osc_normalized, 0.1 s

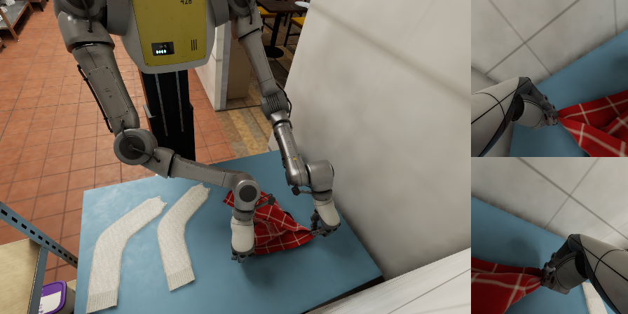R 702 -16 897, 0 -1 -100, 87 -50 1, 0, tips 16 37 135, 25 52 135, 6 52 136, -11 51 132. L 755 256 897, 0 0 -100, -100 0 0, 0, tips 18 -45 135, 26 -55 136, 7 -49 135, -11 -52 132. Base. Camera 872 -219 1642, -54 38 -75, 48 87 10

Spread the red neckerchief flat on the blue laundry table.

[0.002, -0.003, 0.012, 0.001, -0.001, 0.008, 1.00, 0.000, 0.000, 0.000, 0.000, 0.000, 0.000, 0.000, 0.000, 0.000, 0.000, 0.000, 0.000, -0.001, 0.001, 0.012, 0.000, 0.000, 0.000, 1.00, 0.000, 0.000, 0.000, 0.000, 0.000, 0.000, 0.000, 0.000, 0.000, 0.000, 0.000, 0.000, 0.000, 0.000, 0.000]
